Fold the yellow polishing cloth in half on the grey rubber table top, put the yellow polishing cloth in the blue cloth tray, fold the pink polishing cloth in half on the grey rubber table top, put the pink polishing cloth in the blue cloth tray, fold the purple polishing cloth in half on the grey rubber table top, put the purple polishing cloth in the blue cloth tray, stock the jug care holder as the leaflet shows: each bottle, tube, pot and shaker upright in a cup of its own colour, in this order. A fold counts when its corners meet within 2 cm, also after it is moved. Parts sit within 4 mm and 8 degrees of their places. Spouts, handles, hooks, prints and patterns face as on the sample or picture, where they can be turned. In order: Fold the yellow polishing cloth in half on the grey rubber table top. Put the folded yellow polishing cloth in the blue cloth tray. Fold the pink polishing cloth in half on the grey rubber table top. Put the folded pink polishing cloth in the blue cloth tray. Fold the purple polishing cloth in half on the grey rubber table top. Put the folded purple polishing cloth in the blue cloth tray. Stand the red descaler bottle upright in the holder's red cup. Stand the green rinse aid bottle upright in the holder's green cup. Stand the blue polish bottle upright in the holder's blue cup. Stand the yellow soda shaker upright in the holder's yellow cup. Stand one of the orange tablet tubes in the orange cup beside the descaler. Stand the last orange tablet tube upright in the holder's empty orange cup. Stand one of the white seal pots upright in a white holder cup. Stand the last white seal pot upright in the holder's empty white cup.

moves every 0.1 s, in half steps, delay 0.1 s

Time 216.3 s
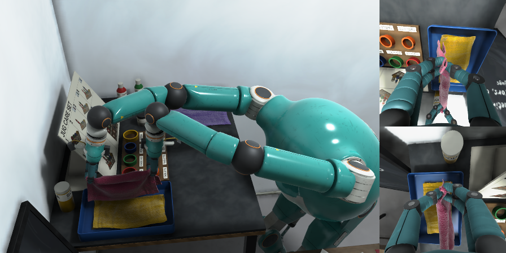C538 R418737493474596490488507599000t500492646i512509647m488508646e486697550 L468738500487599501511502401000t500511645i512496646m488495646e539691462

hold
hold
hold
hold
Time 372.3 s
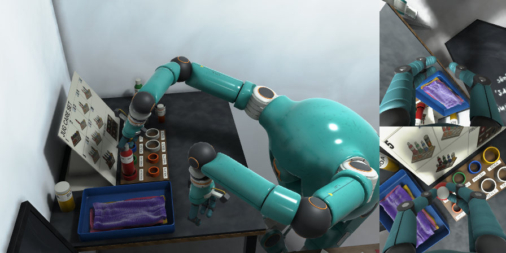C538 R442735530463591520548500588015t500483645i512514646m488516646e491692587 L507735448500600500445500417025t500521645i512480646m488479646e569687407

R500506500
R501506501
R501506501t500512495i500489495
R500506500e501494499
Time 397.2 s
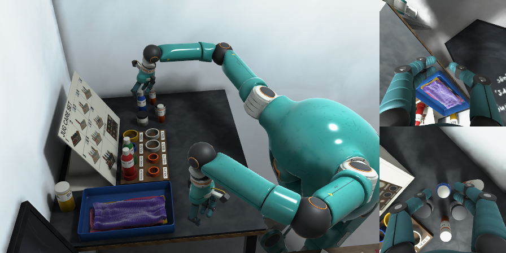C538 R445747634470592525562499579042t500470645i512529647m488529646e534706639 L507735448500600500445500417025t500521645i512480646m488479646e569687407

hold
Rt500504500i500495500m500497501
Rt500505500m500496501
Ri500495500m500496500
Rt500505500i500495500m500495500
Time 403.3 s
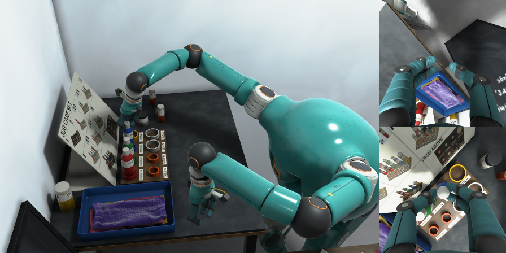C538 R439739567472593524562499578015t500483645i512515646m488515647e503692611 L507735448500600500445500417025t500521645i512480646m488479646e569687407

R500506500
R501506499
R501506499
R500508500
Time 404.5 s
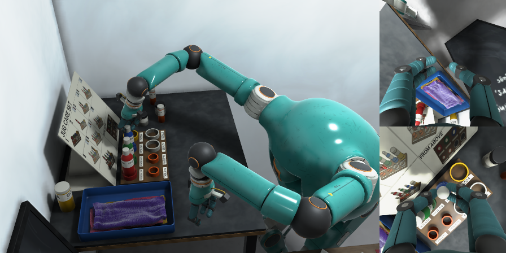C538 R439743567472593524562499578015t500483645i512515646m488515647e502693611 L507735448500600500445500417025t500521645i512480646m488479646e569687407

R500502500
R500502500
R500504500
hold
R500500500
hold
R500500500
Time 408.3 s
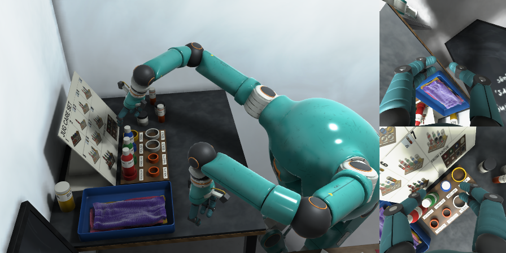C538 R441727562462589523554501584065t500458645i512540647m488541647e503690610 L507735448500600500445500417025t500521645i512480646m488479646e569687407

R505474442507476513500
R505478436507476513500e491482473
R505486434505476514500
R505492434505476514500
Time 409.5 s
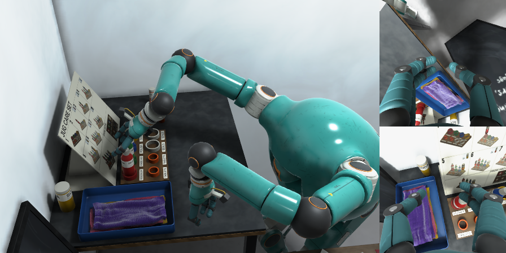C538 R438722511429571504505500600066t500458645i512541647m488541647e493684581 L507735448500600500445500417025t500521645i512480646m488479646e569687407

R464514440500482511500
R460516455498484510500
R450524465500488508500
R438532471500492506500
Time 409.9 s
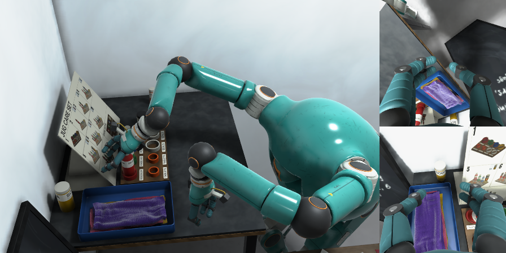C538 R429725498424564495493500600066t500458645i512541647m488541647e490688573 L507735448500600500445500417025t500521645i512480646m488479646e569687407

R431542478499494504500
R428546483499494504500e488528470
R435544490
R445538495
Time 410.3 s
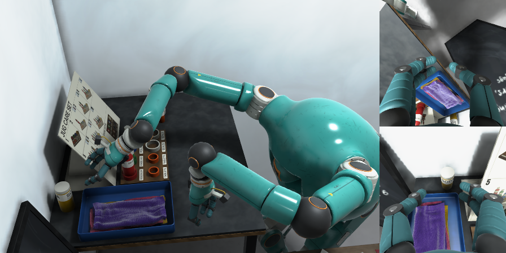C538 R416733494422563492489500599066t500458645i512541647m488541647e488693568 L507735448500600500445500417025t500521645i512480646m488479646e569687407

R455534499
R466528502
R476520504
R482514504
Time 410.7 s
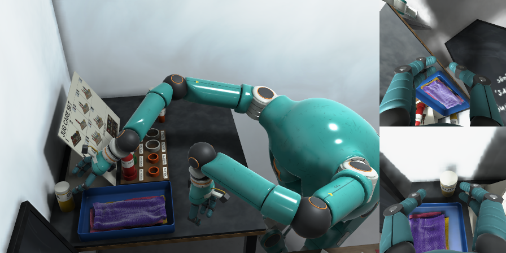C538 R406740493422562491489500599066t500458645i512541647m488541647e486698564 L507735448500600500445500417025t500521645i512480646m488479646e569687407

R490508501
hold
hold
hold
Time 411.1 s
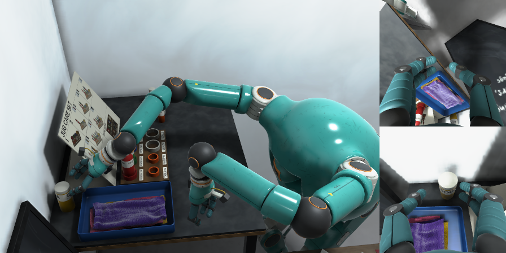C538 R403743494422562491488500599066t500458645i512541647m488541647e486700563 L507735448500600500445500417025t500521645i512480646m488479646e569687407

R497502500499500501500
R493506501500498503500
R487510501
R484514501500498500500
R484516501
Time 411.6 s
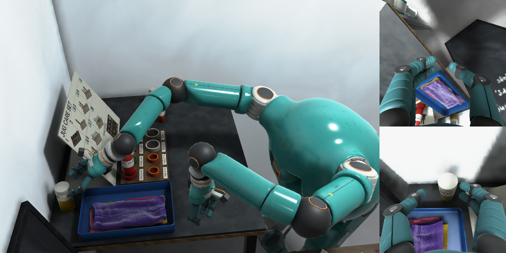C538 R402744494421561490488500599066t500458645i512541647m488541647e486700563 L507735448500600500445500417025t500521645i512480646m488479646e569687407

R483514505500498500500
R481512507499496501500
R481514510
R481514507500498500500
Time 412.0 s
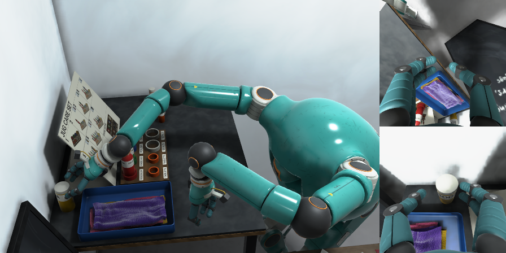C538 R398747494422561489486500599066t500458645i512541647m488541647e485703563 L507735448500600500445500417025t500521645i512480646m488479646e569687407

R483514503
R483514503
R483514503
R487510501
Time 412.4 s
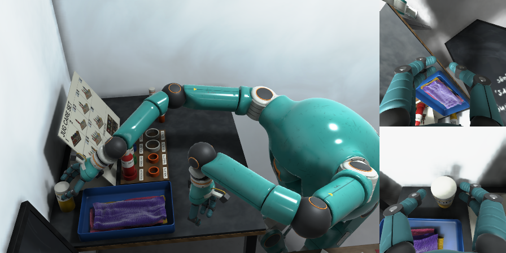C538 R394750496422561488485500599066t500458645i512541647m488541647e485705562 L507735448500600500445500417025t500521645i512480646m488479646e569687407

R492506500
R494502500
hold
hold
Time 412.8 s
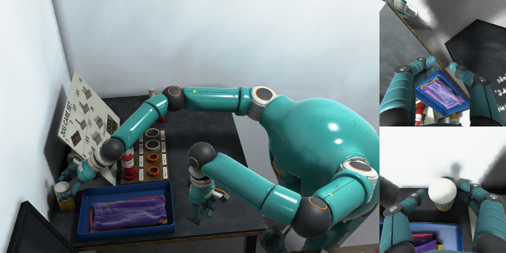C538 R392751496422561488485500599066t500458645i512541647m488541647e485707560 L507735448500600500445500417025t500521645i512480646m488479646e569687407

hold
Rt500505500i500495500m500495500
hold
Rt500505500i500495500m500495500
Rt500505500i500495500m500495500
Rt500505500i500495500m500495500
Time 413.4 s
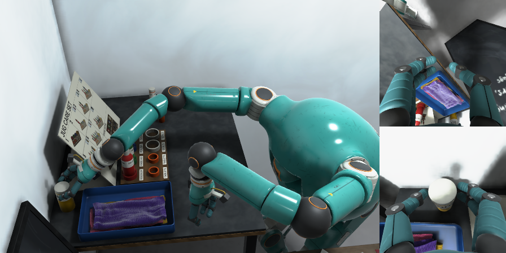C538 R392751496422561488485500599056t500463645i512536647m488536647e485707560 L507735448500600500445500417025t500521645i512480646m488479646e569687407

Rt500505500i500495500m500495500
Rt500505500i500495500m500495500
Rt500501500i500495500m500495500
Ri500495500m500499500
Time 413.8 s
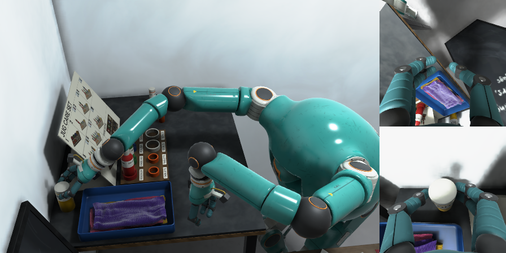C538 R392751496422561488485500599047t500467646i512530647m488532647e485707560 L507735448500600500445500417025t500521645i512480646m488479646e569687407

Rt500503499i500498499m500498499
Rt500509498i500496499m500494499
Rt500514497i500492498m500490498
Rt500515497i500490498m500489498
hold
Rm500488498
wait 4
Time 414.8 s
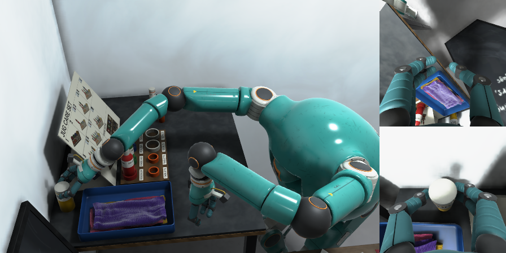C538 R392751496422561488485500599045t500469645i512529647m488531647e485707560 L507735448500600500445500417025t500521645i512480646m488479646e569687407

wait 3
R501496499
R501488499
R501480496
R504472496
R507468493
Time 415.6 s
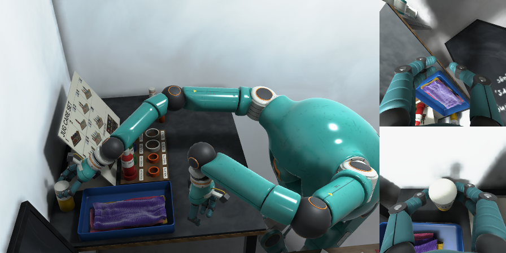C538 R392749495422561488485500599045t500469645i512529647m488531647e485705560 L507735448500600500445500417025t500521645i512480646m488479646e569687407

R510464493
R517462489
R521458488
R528456489
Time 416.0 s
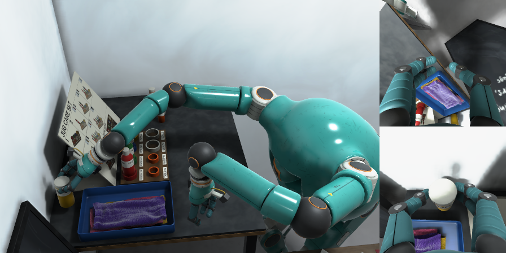C538 R394742494422561488485500599045t500469645i512529647m488531647e486702560 L507735448500600500445500417025t500521645i512480646m488479646e569687407

R535454494
R545456498501500499500e508464517
R552458499e510462521
R555460502
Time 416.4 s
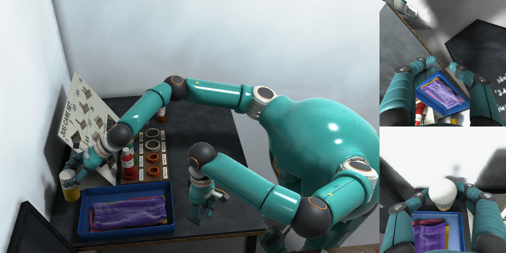C538 R404732492422561488485500599045t500469645i512529647m488531647e487694564 L507735448500600500445500417025t500521645i512480646m488479646e569687407

R555460505
R556462509
R555462517500502500500
R553462524
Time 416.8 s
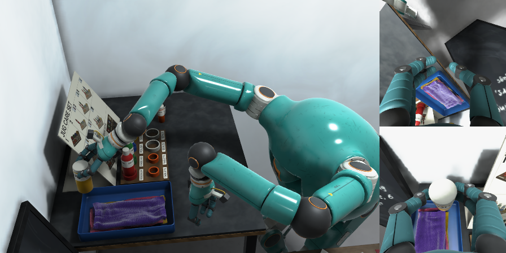C538 R414724493422561488485500599045t500469645i512529647m488531647e489690569 L507735448500600500445500417025t500521645i512480646m488479646e569687407

R553462529
R553466535
R550470538501502499500
R546476539e516482540
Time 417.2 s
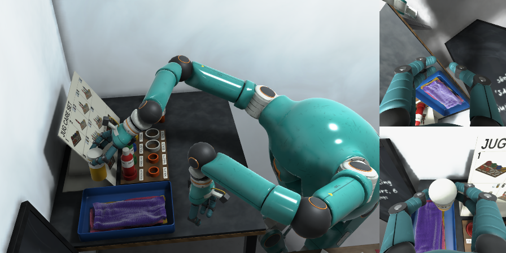C538 R426716500422561488486500599045t500469645i512529647m488531647e492685578 L507735448500600500445500417025t500521645i512480646m488479646e569687407

R542480540500502500500
R539484549
R536486554
R534488559
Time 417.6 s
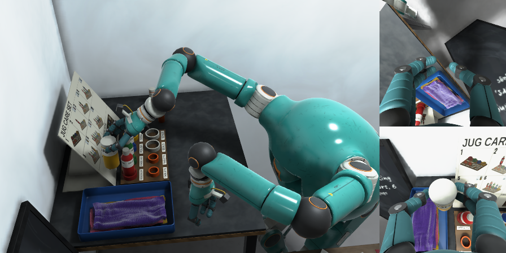C538 R436712509421561490487500599045t500469645i512529647m488531647e495683588 L507735448500600500445500417025t500521645i512480646m488479646e569687407

R531488561501502499500
R527490566
R523492567500502500500
R514494567
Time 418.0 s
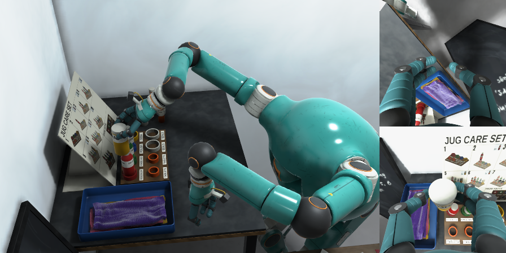C538 R443709525422561491488500599045t500469645i512529647m488531647e502685605 L507735448500600500445500417025t500521645i512480646m488479646e569687407

R509496567
R505498565
R502500565500502500500
R500502566500504500500
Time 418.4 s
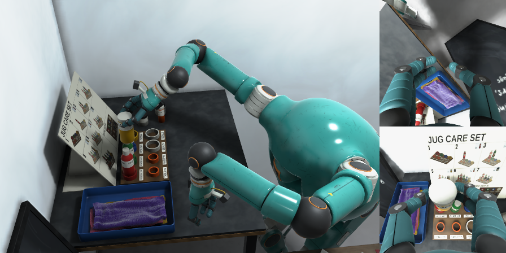C538 R445709539421561491488500599045t500469645i512529647m488531647e509690617 L507735448500600500445500417025t500521645i512480646m488479646e569687407

R499504568
R497506569501502499500
R496506571500502500500
R495508569500502500500
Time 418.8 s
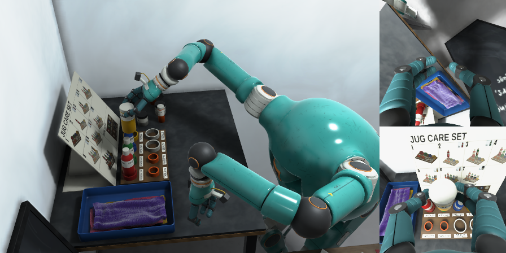C538 R445710552422562492490500600045t500469645i512529647m488531647e515694625 L507735448500600500445500417025t500521645i512480646m488479646e569687407

R495508566500502500500
R495510566
R493514565500502500500
R490522568e543528530
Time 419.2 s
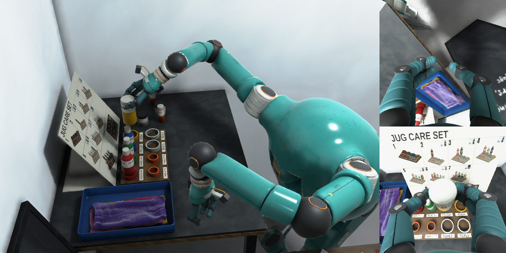C538 R443712567421562493491500600045t500469645i512529647m488531647e524699633 L507735448500600500445500417025t500521645i512480646m488479646e569687407

R489530569e545530529
R489534563e543526525
R492540552e538520519
R492544532
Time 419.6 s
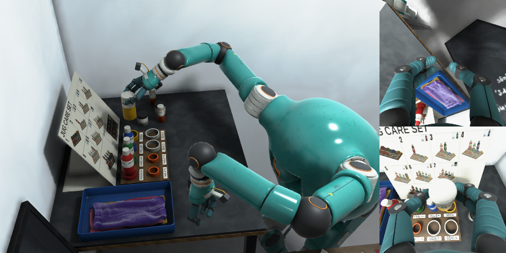C538 R441720583422562493492500600045t500469645i512529647m488531647e536706640 L507735448500600500445500417025t500521645i512480646m488479646e569687407

R494544514
R494544503
R496542499
R496542499
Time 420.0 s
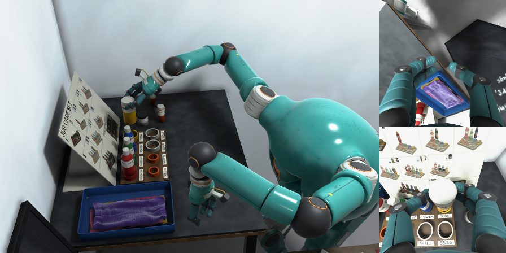C538 R439730586422562494492500600045t500469645i512529647m488531647e538706641 L507735448500600500445500417025t500521645i512480646m488479646e569687407

R497538500
R497534500e501504501
R497528500e497508500
R499522499
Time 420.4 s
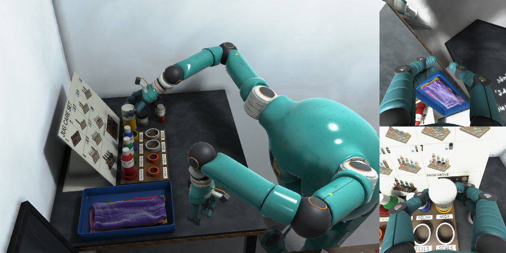C538 R438737586422562494492500600045t500469645i512529647m488531647e539707641 L507735448500600500445500417025t500521645i512480646m488479646e569687407

R499516499
R500508500
hold
hold
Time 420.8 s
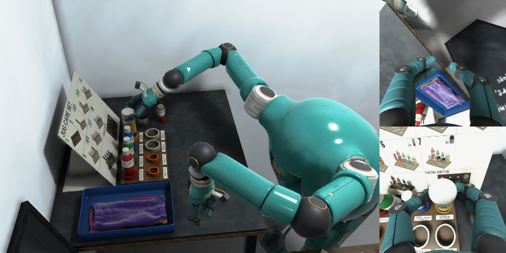C538 R438741586422562494492500600045t500469645i512529647m488531647e538707641 L507735448500600500445500417025t500521645i512480646m488479646e569687407

R501500499
hold
R499502499
R499504499
R499506499
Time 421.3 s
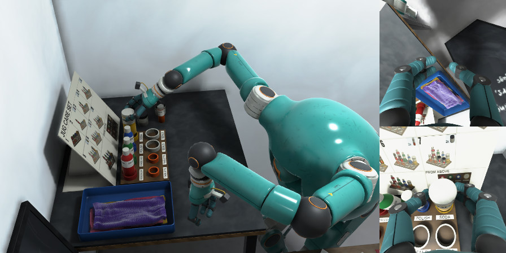C538 R438742586422562494492500600045t500469645i512529647m488531647e538707641 L507735448500600500445500417025t500521645i512480646m488479646e569687407

R500506500
R500506500
R501506499
R501506499
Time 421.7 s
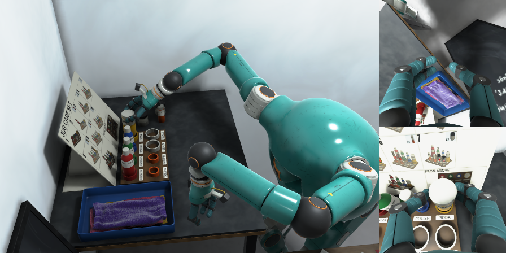C538 R438743586421562494492500600045t500469645i512529647m488531647e538707641 L507735448500600500445500417025t500521645i512480646m488479646e569687407

R500506500
R500506500
R500506500
R501506501
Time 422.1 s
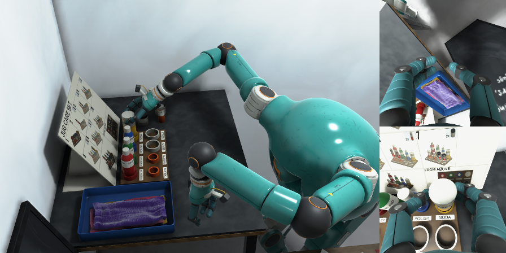C538 R438745586422562494492500600045t500469645i512529647m488531647e538707641 L507735448500600500445500417025t500521645i512480646m488479646e569687407

R501508501
R500508500
R500508500
R500506500
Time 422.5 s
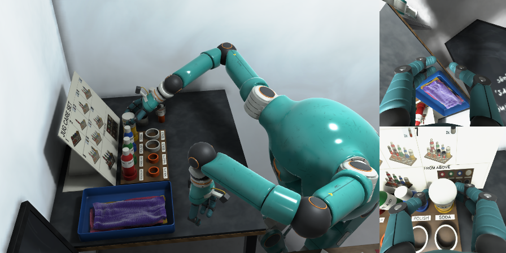C538 R438746586421562494492500600045t500469645i512529647m488531647e538707641 L507735448500600500445500417025t500521645i512480646m488479646e569687407

R500504500
R501504499
hold
R500502500
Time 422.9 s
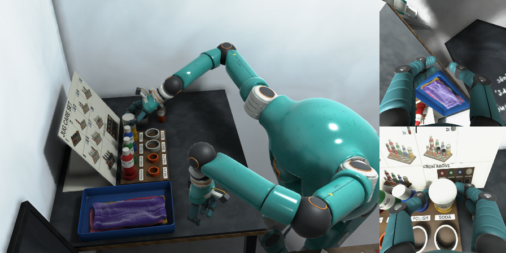C538 R438748586422562494492500600045t500469645i512529647m488531647e538707641 L507735448500600500445500417025t500521645i512480646m488479646e569687407

R500502500
R500502500
R500502500
R500502500
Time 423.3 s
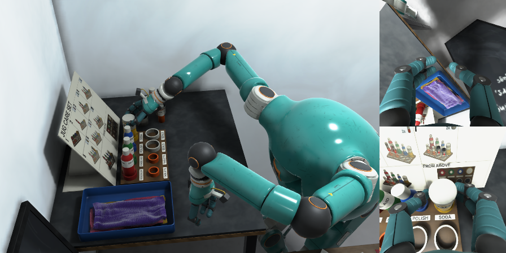C538 R438748586422562494492500600045t500469645i512529647m488531647e538706641 L507735448500600500445500417025t500521645i512480646m488479646e569687407

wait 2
R501500501501500499500
R501502501
R500504500
hold
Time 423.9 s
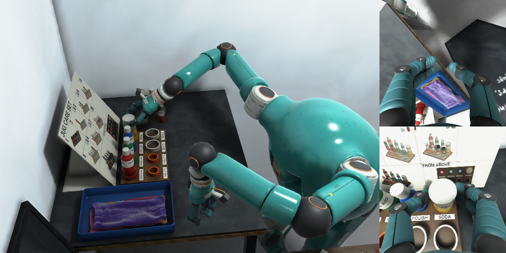C538 R438749586422562494492499600045t500469645i512529647m488531647e538706641 L507735448500600500445500417025t500521645i512480646m488479646e569687407

R500498500
hold
R500500500
hold
hold
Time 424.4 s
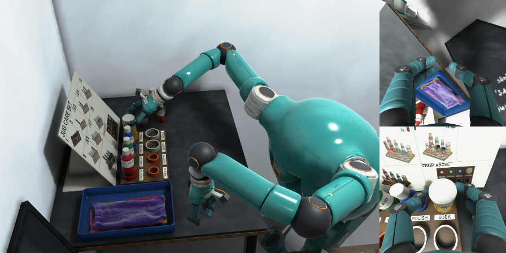C538 R438748586422562494492499600045t500468646i512530647m488531647e537706641 L507735448500600500445500417025t500521645i512480646m488479646e569687407

hold
Rt500508499i500494499m500493499
Rt500501500i500499500m500499500
Rt500499500i500501500m500501500
Rt500498500i500503500m500503500
Rt500497500i500504500m500504500
Rt500494500i500507500m500506500
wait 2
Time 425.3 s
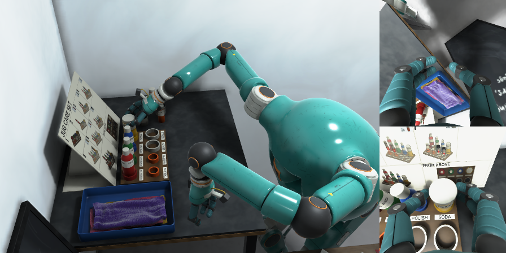C538 R438749586422562494492499600053t500465646i512534647m488535647e537706641 L507735448500600500445500417025t500521645i512480646m488479646e569687407

Rm500501500
hold
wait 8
R508492500
R518484502
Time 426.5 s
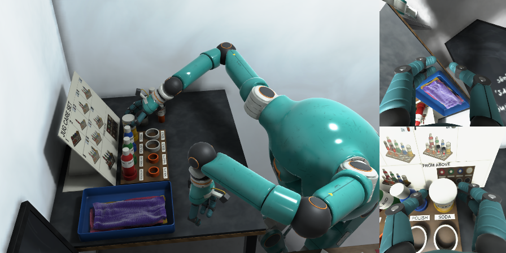C538 R438748586422562494492499600060t500461646i512538647m488538647e538706641 L507735448500600500445500417025t500521645i512480646m488479646e569687407

R530474502499500501500
R538468502
R542468506499500496500
R541474511502498490500
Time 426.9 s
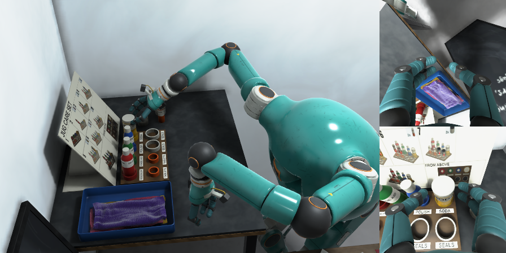C538 R444743586421561494492500600060t500461646i512538647m488538647e543707643 L507735448500600500445500417025t500521645i512480646m488479646e569687407

R536480518502498484500e521506505
R532484525502498479500e515508505
R528486534502498476500e510504502
R525488540503498475500e507500502
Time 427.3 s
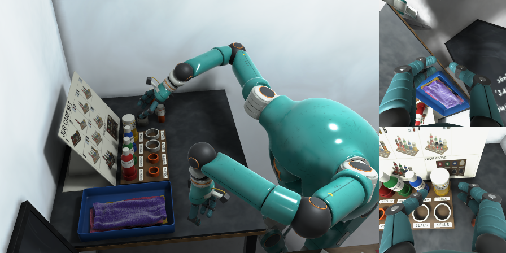C538 R452739590429570493491500600060t500461646i512538647m488538647e548709644 L507735448500600500445500417025t500521645i512480646m488479646e569687407

R522490543503498475500
R522492546502498476500
R522496546502498476500
R523498541503500475500
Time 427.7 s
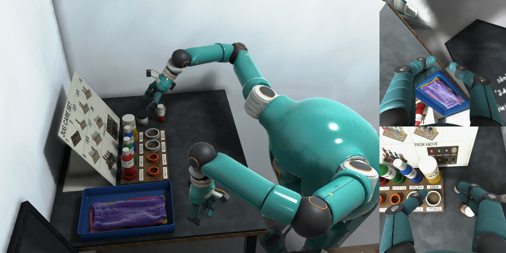C538 R458737599443582493489500599060t500461646i512538647m488538647e550709645 L507735448500600500445500417025t500521645i512480646m488479646e569687407

R523506539503500475500
R522514537502500476500e496500499
R522522537503500477500
R522528537503500477500
